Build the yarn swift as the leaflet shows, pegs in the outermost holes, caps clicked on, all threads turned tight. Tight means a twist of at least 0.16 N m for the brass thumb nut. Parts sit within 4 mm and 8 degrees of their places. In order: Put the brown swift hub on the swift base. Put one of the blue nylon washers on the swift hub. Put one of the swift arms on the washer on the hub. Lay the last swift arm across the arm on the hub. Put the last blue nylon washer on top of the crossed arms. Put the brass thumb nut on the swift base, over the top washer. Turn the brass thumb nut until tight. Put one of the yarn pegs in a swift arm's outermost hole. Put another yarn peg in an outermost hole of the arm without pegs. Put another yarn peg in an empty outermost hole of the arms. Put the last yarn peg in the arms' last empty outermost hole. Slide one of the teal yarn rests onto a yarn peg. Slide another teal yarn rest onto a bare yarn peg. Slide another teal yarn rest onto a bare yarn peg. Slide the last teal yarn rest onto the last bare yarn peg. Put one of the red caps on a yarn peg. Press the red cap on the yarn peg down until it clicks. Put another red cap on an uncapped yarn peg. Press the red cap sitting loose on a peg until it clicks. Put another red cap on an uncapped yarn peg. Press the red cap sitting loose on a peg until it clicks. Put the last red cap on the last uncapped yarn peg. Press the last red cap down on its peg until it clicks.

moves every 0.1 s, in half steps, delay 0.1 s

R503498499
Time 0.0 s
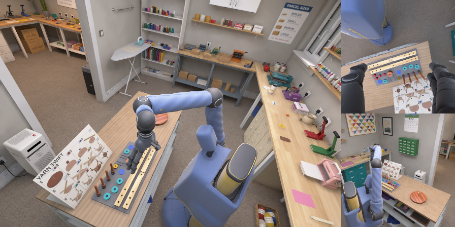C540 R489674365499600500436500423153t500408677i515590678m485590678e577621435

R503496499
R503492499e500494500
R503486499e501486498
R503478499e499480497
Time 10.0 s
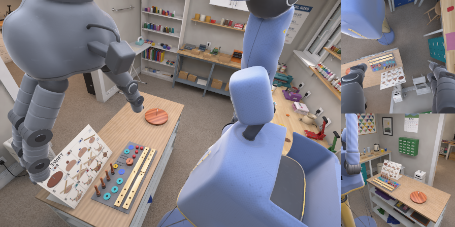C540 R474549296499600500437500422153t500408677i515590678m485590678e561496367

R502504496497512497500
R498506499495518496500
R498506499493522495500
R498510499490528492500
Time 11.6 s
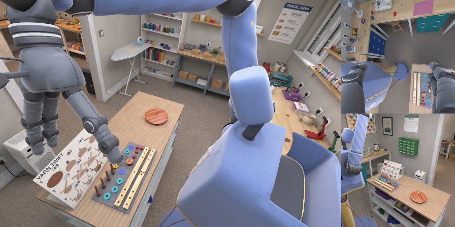C540 R459568297520589459417537541153t500408677i515590678m485590678e547502396

R456548518495576465500
R453556524498578464500
R450562531498578462500
R450568536499580461500
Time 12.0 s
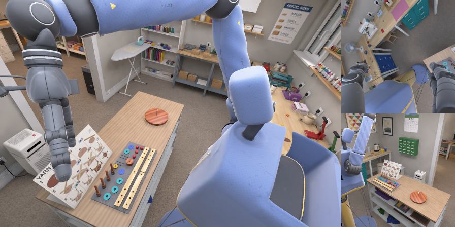C540 R447580303517583446467556576153t500408677i515590678m485590678e540507409

R451576540502580460500
R453582545504580460500
R458586550504580458500
R462594556504580458500
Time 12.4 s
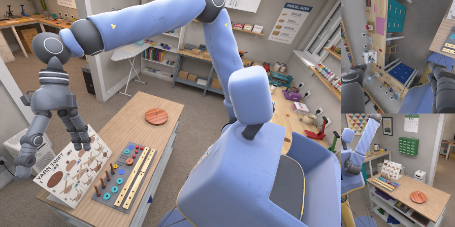C540 R436598313508579440535554576153t500408677i515590678m485590678e535514421

R466600562506580459500e481534555
R472604566508578460500e480536554
R480606570510576461500e480538552
R486608574512576462500e480540552
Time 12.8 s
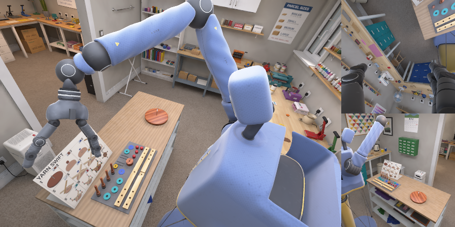C540 R429618325499580441581535547153t500408677i515590678m485590678e531520431

R496612576514574462500e481540551
R505610578513570464500e483540547
R513608579514568467500e483542545
R518604577515566469500e485542541
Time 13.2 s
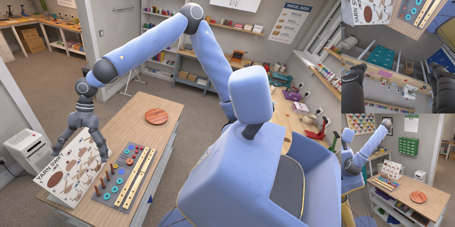C540 R428643344493586450600506496153t500408677i515590678m485590678e527529443

R524600577516564472500e485540537
R531596576518560473500e485542537
R536588574519556475500e486540533
R539584573518552477500e487540531
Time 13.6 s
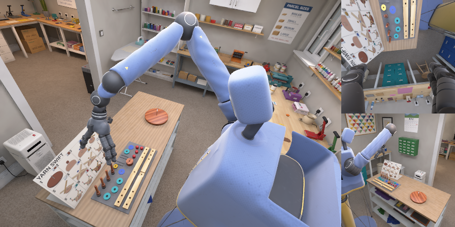C540 R433666362491593463586488450153t500408677i515590678m485590678e524539453

R541576569518548482500e488538530
R542570565518546484500e488538528
R542560561517542485500e490536524
R542556556519538486500e489534521
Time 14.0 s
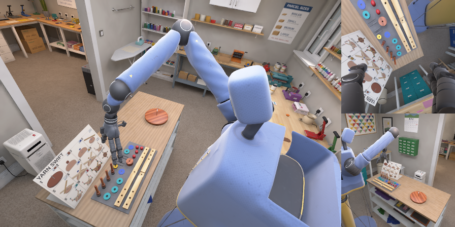C540 R443685380494598479556486418153t500408677i515590678m485590678e522549463

R539548551518534488500e488532519
R538542544515530491500e491528516
R535536541514526493500e494526515
R533530535514524493500e494526515
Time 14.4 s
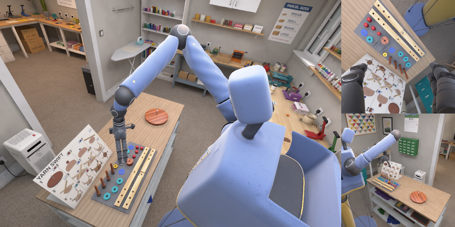C540 R451695392497600491534493406153t500408677i515590678m485590678e521556468

R527522529511520494500e494522510
R523518523510514496500e494518508
R518514518508512497500
R512510512505510498500
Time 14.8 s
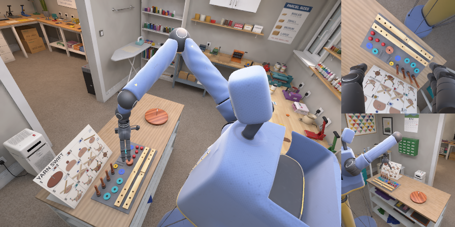C540 R457700399500600498521498402153t500408677i515590678m485590678e520559470

R508506506
R506502502503502499500
hold
R500498496
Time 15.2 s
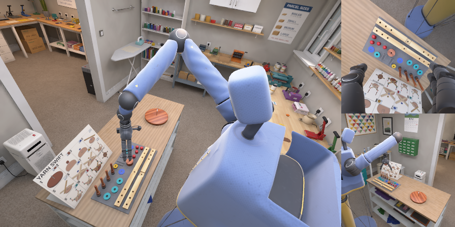C540 R458701401500600500518500402153t500408677i515590678m485590678e520560470

hold
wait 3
R500496494
hold
hold
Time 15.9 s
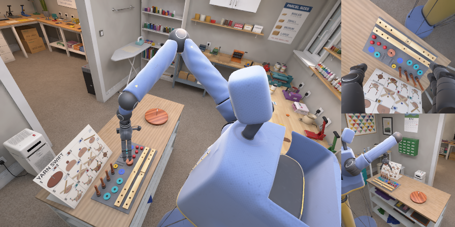C540 R458701400500600500518500402153t500408677i515590678m485590678e520559470

hold
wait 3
R502492496t500508500i500492500m500492500
R502486496t500512500i500488500m500488500
R501482498t500511500i500489500m500489500
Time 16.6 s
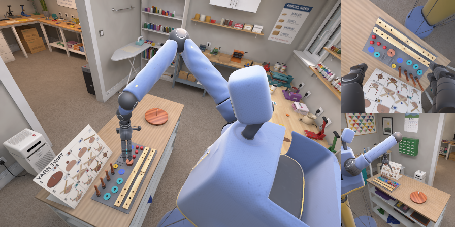C540 R458700400500600500518500402150t500413677i515585679m485585679e521559470

R500484500t500509499i500490499m500490499
R499498502t500507500i500489500m500489500
R498514504t500506500i500489500m500489500
R500526506t500506500i500488500m500488500
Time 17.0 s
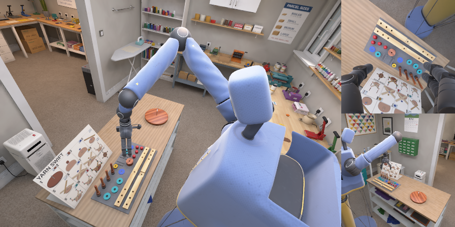C540 R458699401500600500518500402123t500425677i515570678m485570678e521559471

R500532506500502500500t500507500i500489500m500489500
R499540508t500507500i500489500m500489500
R501546509502502501500t500508500i500488500m500488500
R502552512502504501500t500509500i500488500m500488500
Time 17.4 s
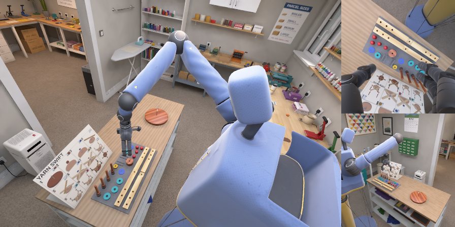C540 R457707403501600500518499402101t500433677i515557678m485557678e518566473

R500554511t500509500i500488500m500488500e486538512
R499556513500504500500t500509500i500488500m500488500e486540512
R499556513500504500500t500509500i500495500m500495500e486542512
R500556511499504502500t500509500i500495500m500495500e488544512
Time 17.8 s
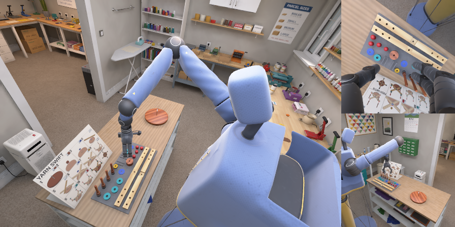C540 R457719407501600500514500401076t500444677i515542678m485542678e515574475

R500554511t500511500
R502552512502504501500t500511500
R500550511t500507499i500492499m500492499
R499548508500502500500i500499500m500499500
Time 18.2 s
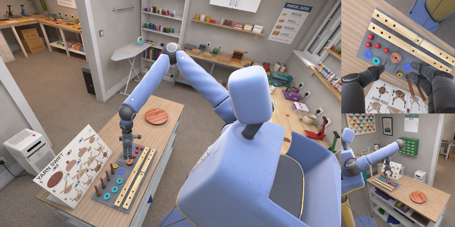C540 R457732410500600500512500401060t500457677i515539678m485539678e512583476

R500546506500502500500t500502500
R500542504e491532505
R501538503501502503500e492526503
R502534501
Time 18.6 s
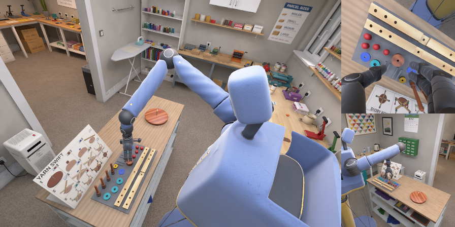C540 R457742412500600500511500401056t500460677i515538678m485538678e510590477

R500530500
R501526498500500500500
R501520498
R501516498
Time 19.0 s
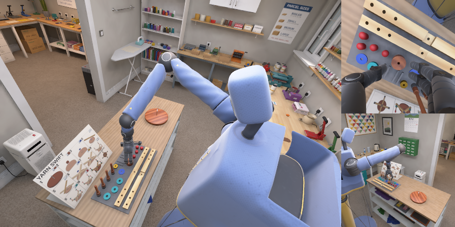C540 R457749412500600500510500401056t500460677i515538678m485538678e509595478

R499512497
R499510497
R502506496
R502502496
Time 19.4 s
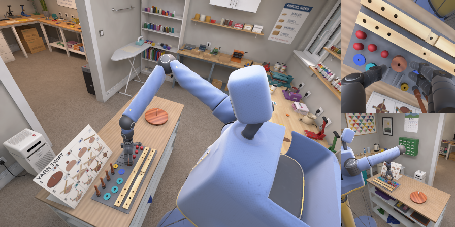C540 R456752413500600500510500401056t500460677i515538678m485538678e508598478

R501500498
hold
hold
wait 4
R500510496
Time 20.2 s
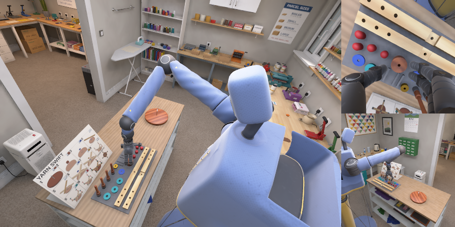C540 R457753413500600500510500401056t500460677i515538678m485538678e508598478

R499524497
R499538497
R499544497e495548507
R501538498e501556513
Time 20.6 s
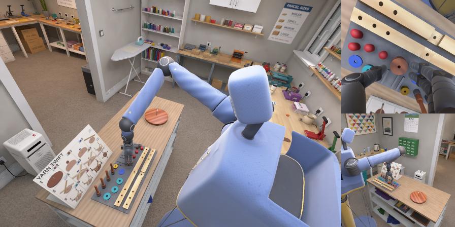C540 R456759412500600500510500401056t500460677i515538678m485538678e507605478

R501524498e508548518
R501510498
R502502496
hold
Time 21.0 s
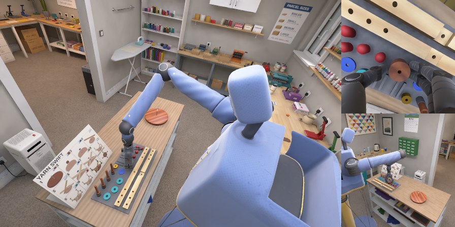C540 R456764413500600500510500400056t500460677i515538678m485538678e507611480

Rt500505500i500495500m500495500
hold
Rt500505500i500495500m500495500
Rt500506500i500494500m500494500
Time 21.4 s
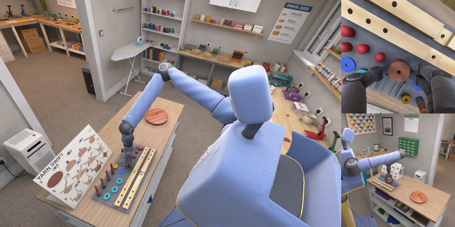C540 R456764413500600500510500401048t500464677i515534678m485534678e507611480

Rt500506500i500495500m500495500
Rt500501500i500499500m500499500
Rt500508497i500494498m500494498
Rt500515495i500488497m500488497
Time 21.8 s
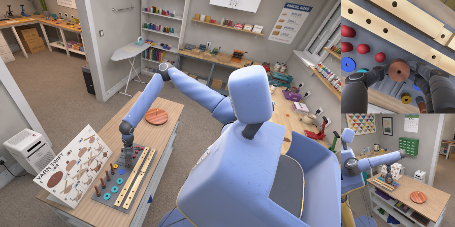C540 R456764413500600500510500400043t500467677i515532678m485532678e507611480

Rt500521493i500484495m500484495
hold
Rm500484496
Rm500484496
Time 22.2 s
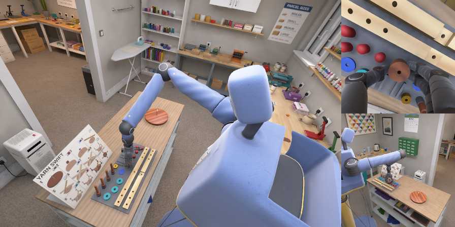C540 R456764413500600500510500400041t500468676i515531678m485531678e507611480

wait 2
R501484498
R502466501
R505448515
R511440535
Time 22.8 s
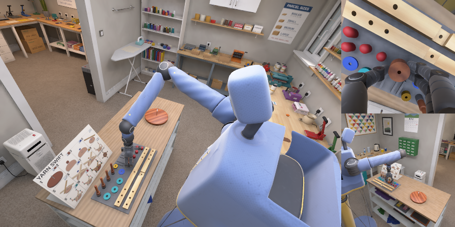C540 R456761413500600500510500400041t500468676i515531678m485531678e508609480

R519440564e553454539
R526452584e563458546
R527464596e572466552
R528472600e572474550
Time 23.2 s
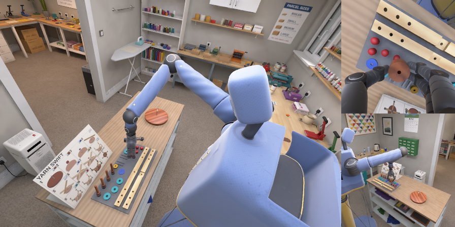C540 R460749426499600500510500401041t500468676i515531678m485531678e519598489

R528476598e574486550
R527476598e582514558
R530476599e588516558
R530478599e576500542
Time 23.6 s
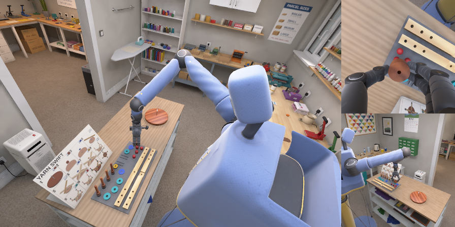C540 R467743452500600499510499401041t500468676i515531678m485531678e542596505

R528476598e576508540
R528476598e580522542
R529478597
R528478598
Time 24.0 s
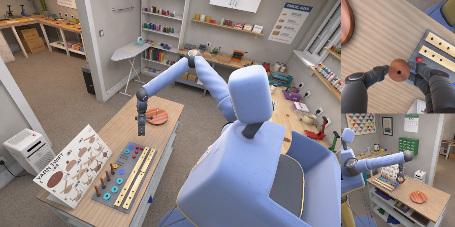C540 R473739474500600499510499401041t500468676i515531678m485531678e559597514

R528476598
R528476598e565522525
R528476598
R530478599
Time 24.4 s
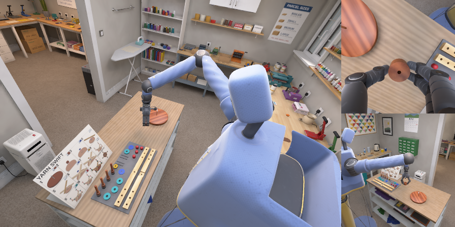C540 R478734494499600499510499401041t500468676i515531678m485531678e571598518

R528476598
R529476597
R528476598e529492503
R525478595e526510506
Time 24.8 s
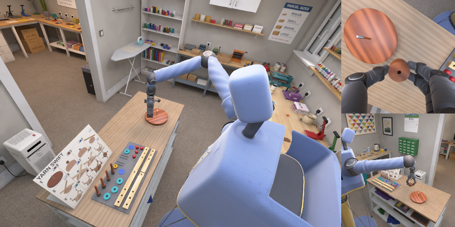C540 R485730520499600499510499401041t500468676i515531678m485531678e584597521

R524484588e524530510
R525494580
R521504565
R516512550503500499500
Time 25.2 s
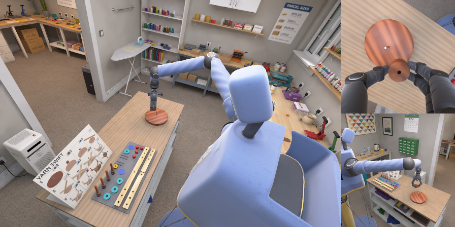C540 R490728539499600499510499401041t500468676i515531678m485531678e590601523

R509520530
R504522510
R502516501
R501506498
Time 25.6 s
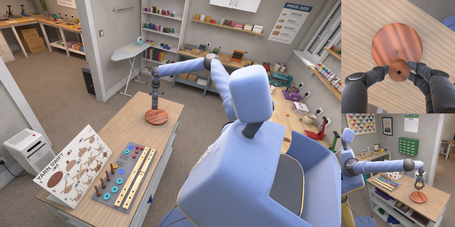C540 R491732545500600500510500401041t500468676i515531678m485531678e589603523

hold
hold
hold
hold
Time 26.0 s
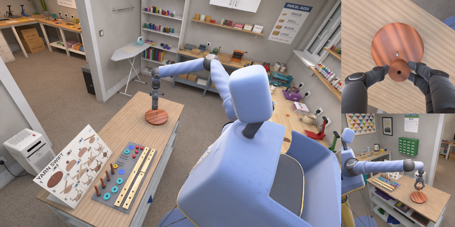C540 R491734546500600500510500401041t500468676i515531678m485531678e589604523

R499496497
R499494497
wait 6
R503498497
R507500499
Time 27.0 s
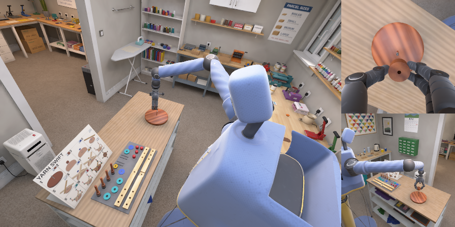C540 R491733546500600500510500401041t500468676i515531678m485531678e589604523

R516504502498500499500
R526508504497500501500
R530510506
R530510506497500501500
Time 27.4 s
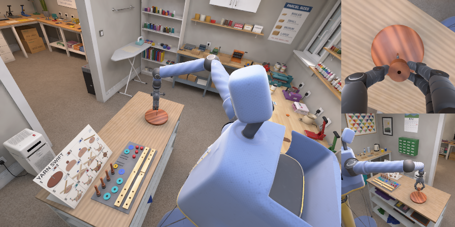C540 R495735547500600499510499401041t500468676i515531678m485531678e594605524

R521506502
R511502500
R503500497
R502500496
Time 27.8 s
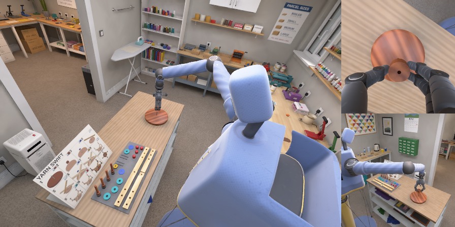C540 R499737548499600498510498401041t500468676i515531678m485531678e596606525

R502502496
R502504496e495518502
R502504496e497524503
R501504498e497526503
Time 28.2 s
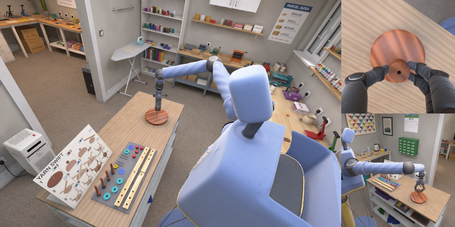C540 R499738548499600498510498401041t500468676i515531678m485531678e596609525

R499502497
hold
hold
hold
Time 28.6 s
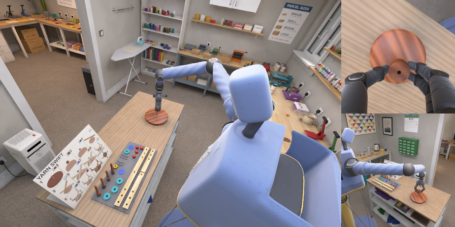C540 R499740548499600498510498401041t500468676i515531678m485531678e597610525

R502508496
R502522496
R499536497
R499544497
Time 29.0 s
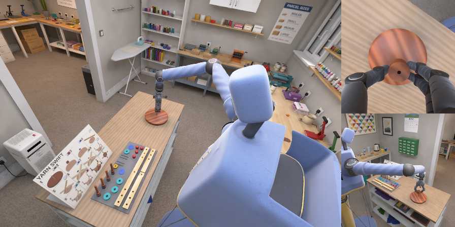C540 R499744548499600498510498401040t500468676i515530678m485531678e595613525

R502548496
R500546496
R500538496
R500532496
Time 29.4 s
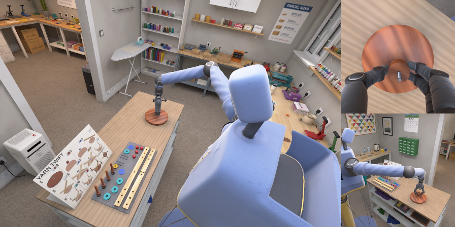C540 R499755548500600498510498401040t500468676i515530678m485531678e593619526

R500522496
R500512496
hold
hold
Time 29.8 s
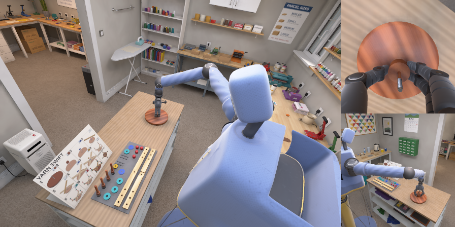C540 R499759548499600498510498401040t500468676i515530678m485531678e593621526

hold
R500498496
hold
R500498496
R499500497
hold
R500500496
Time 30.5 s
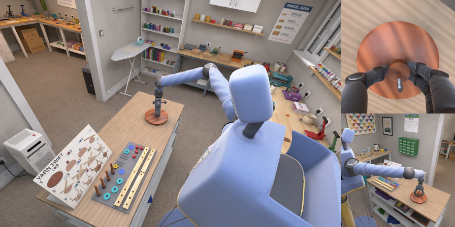C540 R499759548499600498510498401040t500468676i515530678m485531678e593621526

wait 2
R500498496t500510498i500493499m500491498
Rt500499500i500499500m500499500
Rt500499500i500501500m500501500
R500496496t500498500i500503500m500503500
R499486497t500497500i500504500m500504500e492494499
R501474498t500492500i500508500m500508500
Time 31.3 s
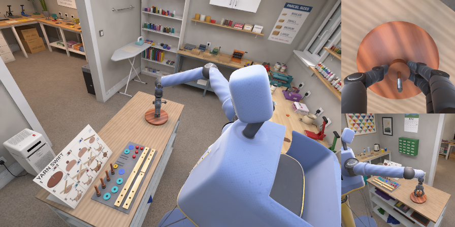C540 R499759548499600498510498401046t500465676i515533678m485534678e592620525

R502466496t500491500i500508500m500507500
R502466496t500494500
hold
R501492498
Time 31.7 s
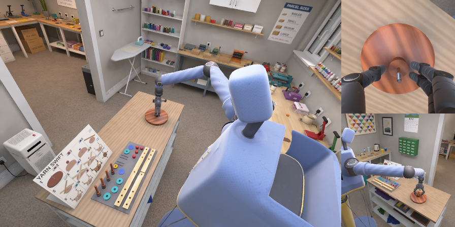C540 R499753548499600498510498401061t500457676i515541678m485540678e594617526

Rm500501500
hold
Ri500501500m500501500
Rt500493503i500508502m500508502
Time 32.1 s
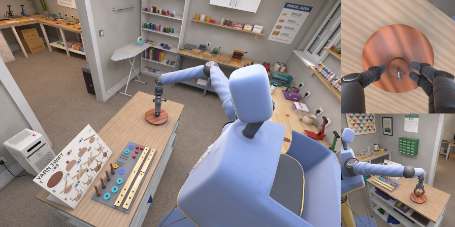C540 R499753548499600498510498401062t500457676i515541678m485541678e594617526

R502496496t500480505i500523504m500523504
Rt500461502i500533502m500533502
Rt500463499i500539498m500539498
Rt500473496
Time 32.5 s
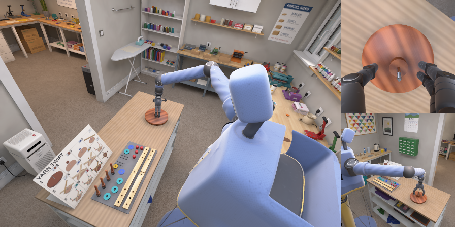C540 R499753548499600498510498401132t500421680i515575681m485575682e594617526

Ri500515497m500515497
Rt500494498m500505498
Rt500498499i500502499
R502494496t500503499i500497499m500497499
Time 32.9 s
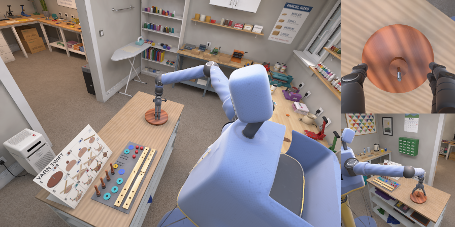C540 R499753548499600498510498401153t500408677i515590678m485590678e594617526

R500480496t500512500i500489500m500488500
R500462496i500488500m500488500
R498438490t500510500i500489500m500489500
R494418482t500507499i500489499m500489499e503466497
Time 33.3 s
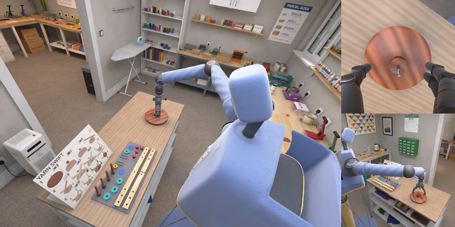C540 R499748548499600498510498401136t500420677i515578679m485578678e595616526

R487406469500504500500t500506500i500489500m500489500e504454495
R481404453500506500500t500506500i500489500m500489500
R479414437501508498500t500507500i500488500m500488500
R474426426499510497500t500508500i500488500m500488500
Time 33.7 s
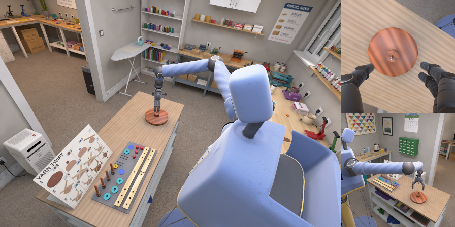C540 R496726538499600499506499400111t500429677i515562678m485562678e598604524

R468440415499510497500t500508500i500488500m500488500
R465454407499512497500t500508500i500488500m500488500e468480493
R465462403500512500500t500509500i500488495m500488495e463466489
R463466400500512500500t500509499i500488489m500488489e454458485
